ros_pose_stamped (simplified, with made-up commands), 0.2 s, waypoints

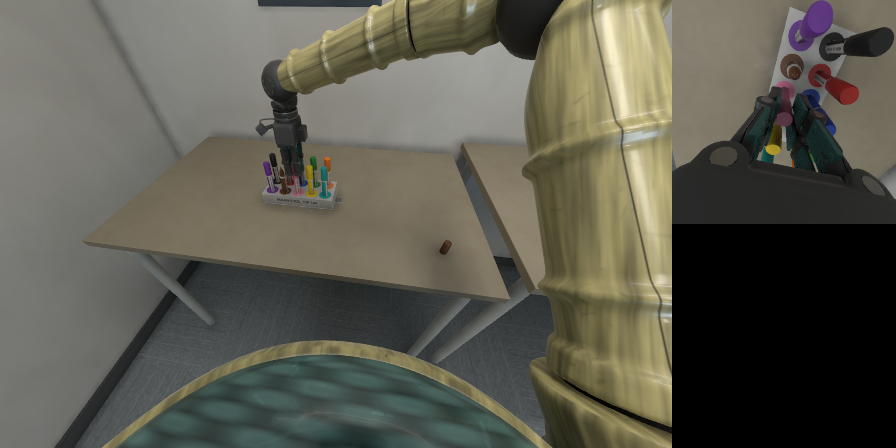R 709 226 137, 0 -1 -100, 100 -1 0, 17. Base. Camera 128 11 518, 69 10 -72, 14 -99 0
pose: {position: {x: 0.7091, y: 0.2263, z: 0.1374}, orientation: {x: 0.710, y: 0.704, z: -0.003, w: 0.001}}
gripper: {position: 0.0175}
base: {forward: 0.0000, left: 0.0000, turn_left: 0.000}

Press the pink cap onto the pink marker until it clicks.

pose: {position: {x: 0.7098, y: 0.2263, z: 0.1260}, orientation: {x: 0.709, y: 0.705, z: -0.005, w: 0.000}}
gripper: {position: 0.0005}
